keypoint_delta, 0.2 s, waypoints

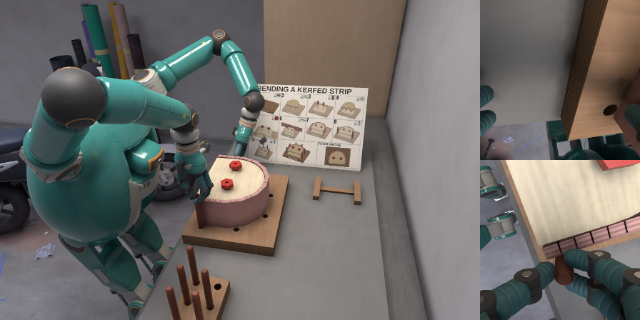R -154 576 740, 0 100 0, 88 0 -48, 6, tips 0 -12 145, 12 12 146, -12 11 146. L -56 675 1048, -34 92 -20, -14 -26 -96, 110, tips 0 64 145, 12 -63 146, -12 -63 146. Base. Camera 739, -3 53 85, 100 6 0

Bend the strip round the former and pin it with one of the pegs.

R499497499496499503505499498t500497500i500504500m500504500 L499499496497497489504504513t500512497i500500500m500500501
